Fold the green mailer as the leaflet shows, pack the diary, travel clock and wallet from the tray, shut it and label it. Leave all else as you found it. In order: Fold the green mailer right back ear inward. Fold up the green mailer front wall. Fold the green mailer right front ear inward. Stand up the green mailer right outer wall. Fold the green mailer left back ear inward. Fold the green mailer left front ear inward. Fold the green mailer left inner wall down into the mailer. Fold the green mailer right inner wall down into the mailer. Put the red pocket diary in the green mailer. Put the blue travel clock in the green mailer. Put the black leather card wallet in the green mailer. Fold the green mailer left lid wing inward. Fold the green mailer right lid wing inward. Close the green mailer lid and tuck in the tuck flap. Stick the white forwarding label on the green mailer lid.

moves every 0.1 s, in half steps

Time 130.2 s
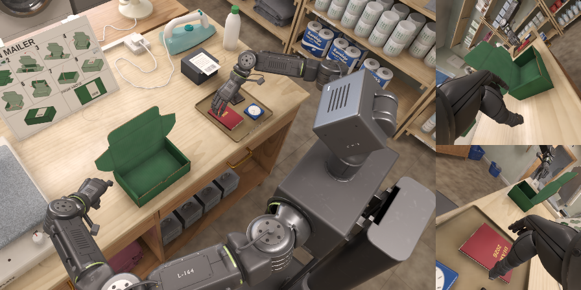C556 R530757466500600500431500427081t513489603i518587605m503590605r489590602l476588586e613703459 L431742362502595530460528413040t512497605i513425605m505463562r492466555l482467550e469687280

L446500469508490501500
hold
hold
hold
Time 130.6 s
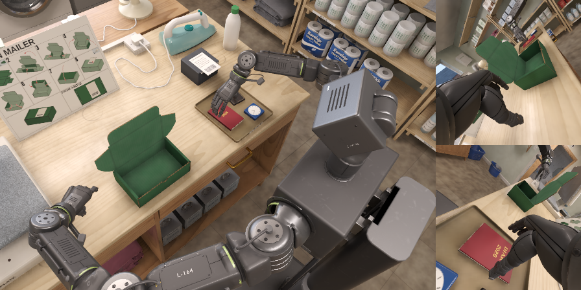C556 R530757466500600500431500427081t513489603i518587605m503590605r489590602l476588586e613703459 L424742359501594534463531413040t512497605i513425605m505463562r492466555l482467550e469688280

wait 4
L504498501
hold
hold
L502498500
hold
hold
R502518500
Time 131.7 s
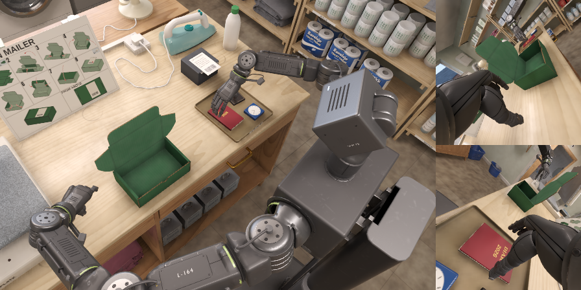C556 R530757466500600500431500427081t513489603i518587605m503590605r489590602l476588586e613703459 L424742359501594533463531412040t512497605i513425605m505463562r492466555l482467550e469688281

R502534500
R502548500
R502548500502498500500
R502542498
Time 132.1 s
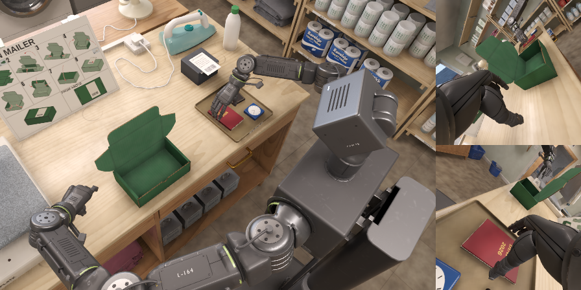C556 R530763466500600500431500427081t513489603i518587605m503590605r489590602l476588586e611705458 L424742359501594533463531412040t512497605i513425605m505463562r492466555l482467550e469688281

R502536498
R502522498500500500500
hold
hold
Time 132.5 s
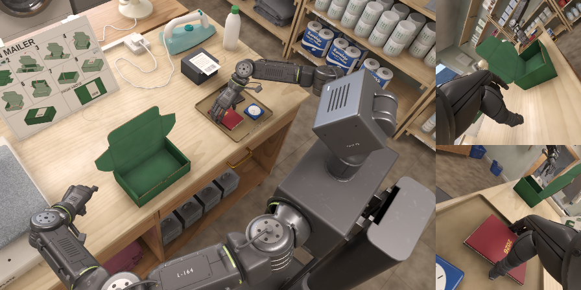C556 R530768466500600500432500427081t513489603i518588605m503590605r489590602l476588586e610707458 L424742359501594533463531412040t512497605i513425605m505463562r492466555l482467550e469688281

Rt500503501i500497501m500496501r500496500l500498501
Rt500505501i500495500m500494500r500494500l500497502
Ri500496500r500494500
Rt500502501i500502500m500495500r500494500
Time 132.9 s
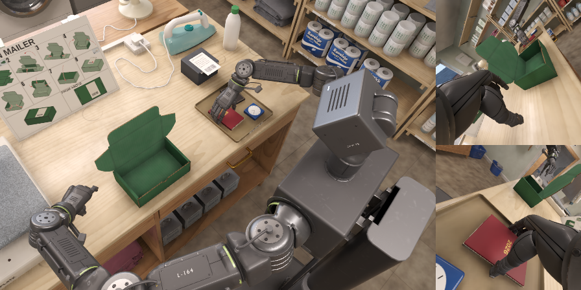C556 R530768466500600500432500427080t513492604i517584606m503584605r489585602l476585587e610707458 L424742359501594533463531412040t512497605i513425605m505463562r492466555l482467550e469688281

Rt500504501m500499500l500498501
Rt500512502i500499500m500498500l500496502
Rt500520503i500493502m500497501r500497501
Rt499523502i500490502m500494500r500496501
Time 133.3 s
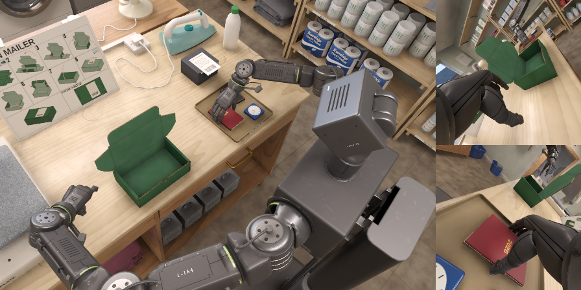C556 R530768466500600500432500427077t514495605i517585605m503584605r489583602l476582589e610707458 L424742359501594533463531412040t512497605i513425605m505463562r492466555l482467550e469688281

Rt499521502m500493500r501495501
Ri500490502m500492500
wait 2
R500472498t498521501
R499444494500502500500e509472509
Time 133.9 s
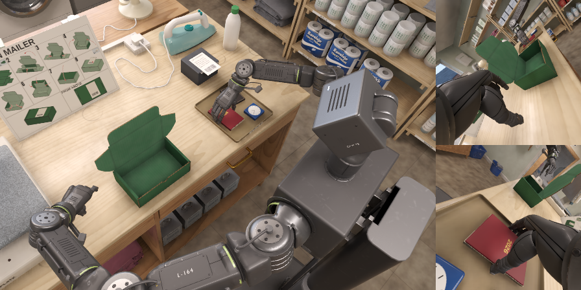C556 R530767466500600500432500427076t514495605i518584606m503583605r490583602l476581589e611707458 L424742359501594533463531412040t512497605i513425605m505463562r492466555l482467550e469688281

R490430481500512500500
R481434461498522500500
R469448442496534501500
R459460428494542501500
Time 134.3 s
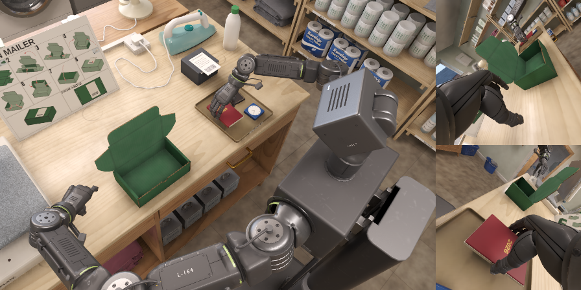C556 R527757461500600500425500434076t513496604i518584606m503583605r490583602l476581589e613703459 L424742359501594533463531412040t512497605i513425605m505463562r492466555l482467550e469688281

R454468419494548501500
R452472417494550501500
R452472415494550501500
R452472415494550501500
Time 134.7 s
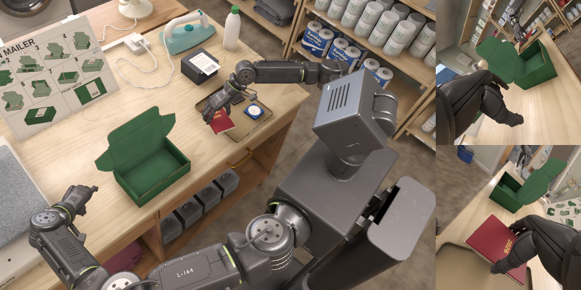C556 R519753449500600497410499456076t513496604i518584606m503583605r490583602l476581589e613702459 L424742359501594533463531412040t512497605i513425605m505463562r492466555l482467550e469688281

R452472415494550501500
R452472415494550501500
R452474417494550501500e450512496
R449478423494552501500e441518490
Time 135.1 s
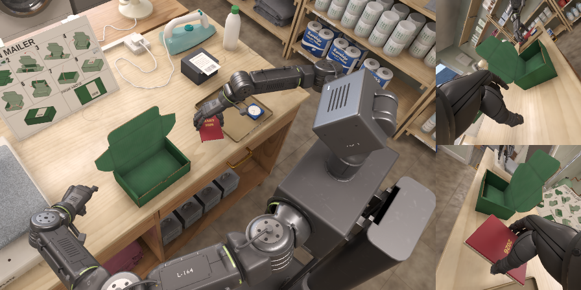C556 R511749435499600495402498482076t513496604i518584606m503583605r490583602l476581589e607704459 L424742359501594533463531412040t512497605i513425605m505463562r492466555l482467550e469688281

R449482429494552501500e433524485
R446486435494552501500e426530478
R445490440494552501500e421532474
R443492444494552501500
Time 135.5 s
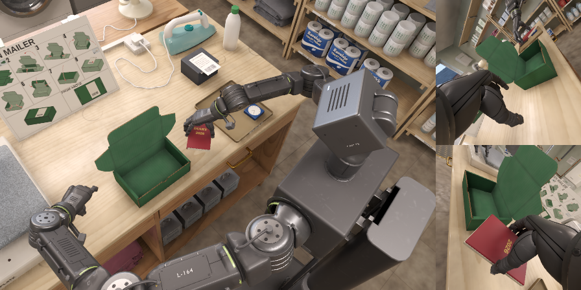C556 R503746424497600492401498510076t513496604i518584606m503583605r490583602l476581589e596708456 L424742359501594533463531412040t512497605i513425605m505463562r492466555l482467550e469688281

R442494446496550501500
R442496448496550501500e410518462
R440498448496548501500e406496464
R438500446496546501500e400476465
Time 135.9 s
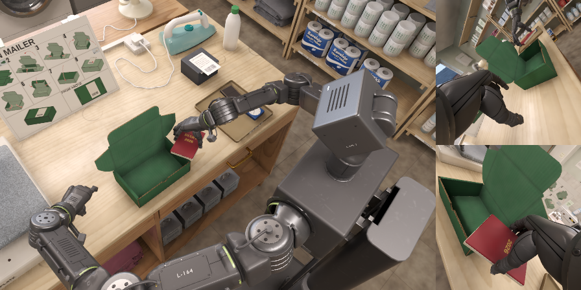C556 R493746416494599490407498537076t513496604i518584606m503583605r490583602l476581589e582711451 L424742359501594533463531412040t512497605i513425605m505463562r492466555l482467550e469688281

R433502445496542501500e394460462
R427506444496538501500e391456454
R419508441498534502500e390452443
R417510441498530502500e392450434
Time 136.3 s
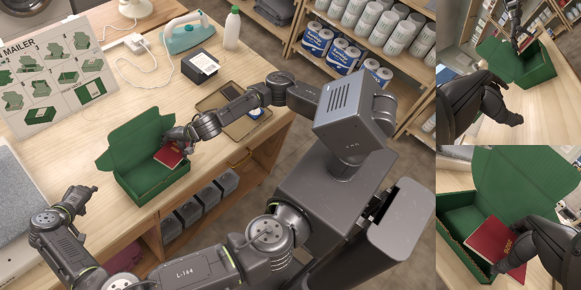C556 R481747407492599490417499556076t513496604i518584606m503583605r490583602l476581589e566705444 L424742359501594533463531412040t512497605i513425605m505463562r492466555l482467550e469688281

R415510441498528502500e393450422
R419510443498526502500e406452419
R441506458498518502500e432466435
hold
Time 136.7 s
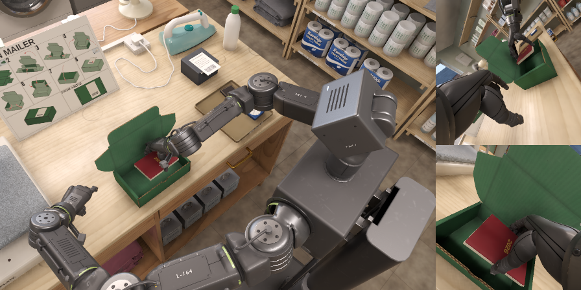C556 R467749398491599490426500568076t513496604i518584606m503583605r490583602l476581589e550697432 L424742359501594533463531412040t512497605i513425605m505463562r492466555l482467550e469688280

R491498493
R502498500500502500500t500520502i499491502m501492501r500495501
R504496501
R502498500500500500500
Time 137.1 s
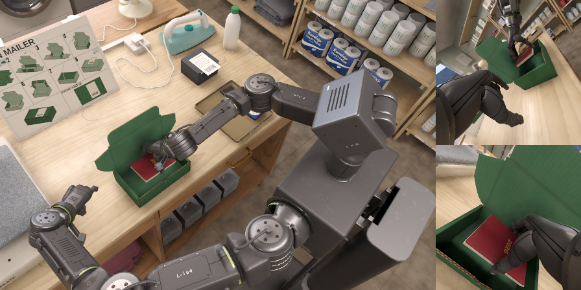C556 R466749397490599490428500569076t513495605i517584606m503583606r489583602l476581589e549696431 L424742359501594533463531412040t512497605i513425605m505463562r492466555l482467550e469688281

R502498498
R502510498502500498500
R502532498507500495500e486502480
R500556498511500489500e482510467
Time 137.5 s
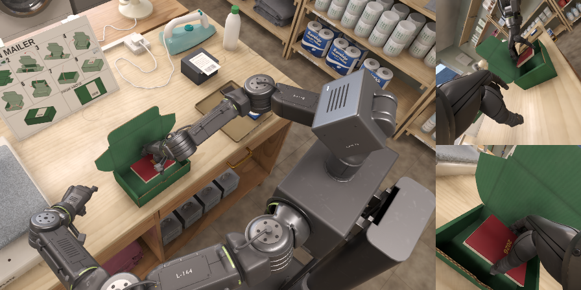C556 R466751397491599491428500569076t513495605i517584606m503583606r489583602l476581589e548697430 L424742359501594533463531412040t512497605i513425605m505463562r492466555l482467550e469688281

R498570498514500488500e479522457
R498570498514500488500e484540454
R500562498511500489500e492550457
R502550498509500493500e497548463
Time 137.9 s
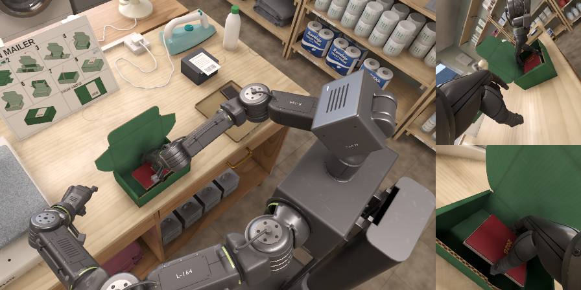C556 R465762397498600498427500569076t513495605i517584606m503583606r489583602l476581589e546701423 L424742359501594533463531412040t512497605i513425605m505463562r492466555l482467550e469688280

R504540501
R504528501
R504516501
hold
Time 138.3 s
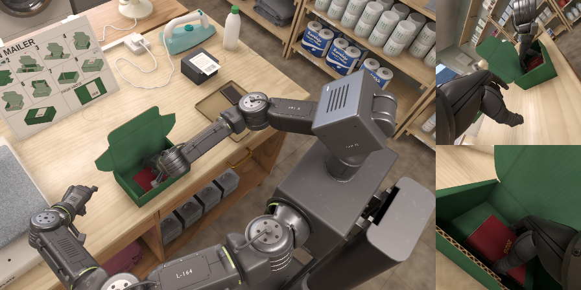C556 R465768397500600500428500569076t513495605i517584606m503583606r489583602l476581589e546706420 L424742359501594533463531412040t512497605i513425605m505463562r492466555l482467550e469688280

hold
Rt499515502i500493502m500495500r500497500
Rt500505501i500498501m500498500r500499500
Rt500499500i500501500m500501500r500501500
Rt500499500m500501500r500501500l500501499
Rt500499500i500501499m500502500r500502500l500502499
Rt500499500i500501500m500503500r500503500l500503499
Rt500498499m500504500r500504500l500503499
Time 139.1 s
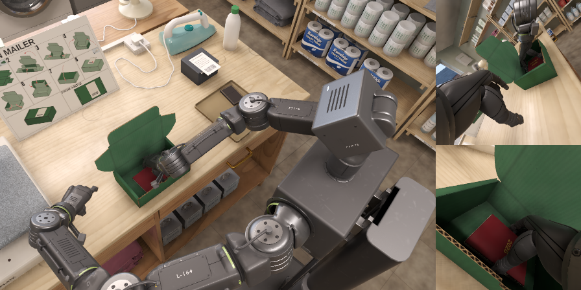C556 R465768397500600500428500569081t513492604i517586605m503585606r489585602l476583588e546706420 L424742359501594533463531412040t512497605i513425605m505463562r492466555l482467550e469688281

Rm500504500
Ri500501500r500501500
hold
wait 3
Ri500499500
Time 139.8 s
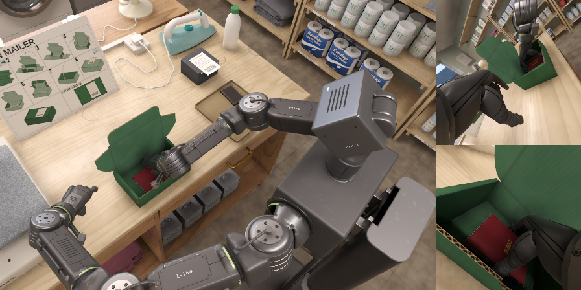C556 R465768397500600500428500569081t513490603i517587605m503588606r489588602l476585588e546706420 L424742359501594533463531412040t512497605i513425605m505463562r492466555l482467550e469688281

Rm501501500
hold
Ri500502499
Ri500503499
Ri500504499m500500501
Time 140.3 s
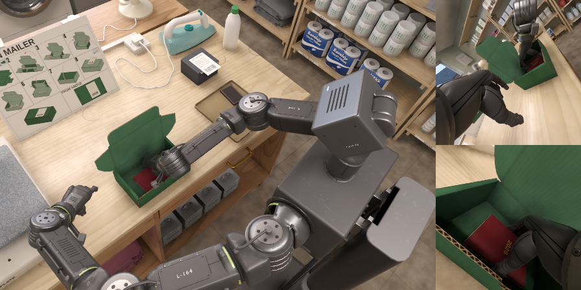C556 R465768397500600500428500569081t513490603i517585606m504589606r489588602l476585588e546706420 L424742359501594533463531412040t512497605i513425605m505463562r492466555l482467550e469688281

hold
hold
Ri500501500
Ri500499500m500499500
hold
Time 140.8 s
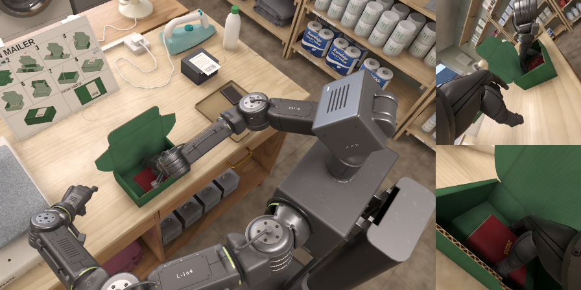C556 R465768397500600500428499569081t513490603i517587605m504589606r489588602l476585588e546706420 L424742359501594533463531412040t512497605i513425605m505463562r492466555l482467550e469688281

hold
Rm499498500
hold
hold
hold
hold
hold
Rm500498500
Rm500497500
hold
hold
hold
hold
hold
hold
hold
hold
hold
Rm500499501
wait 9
R504494501498500500500
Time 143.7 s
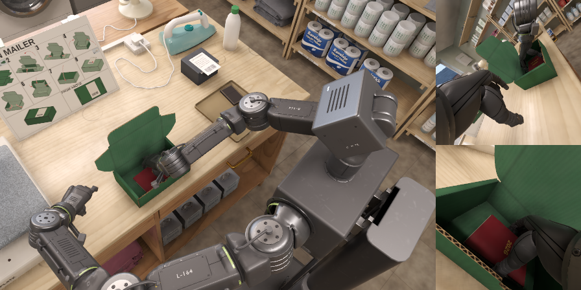C556 R465768397499600500428499569081t513490603i517587605m503588606r489588602l476585588e546706420 L424742359501594533463531412040t512497605i513425605m505463562r492466555l482467550e469688281

R504458501493500505500
R506416503486500512500t499506502i500496501m500499499r501497500l501498501e514466546
R511390507482496516500m500498499r501495500e522450565
R522390515484490516500m500498499e531446575
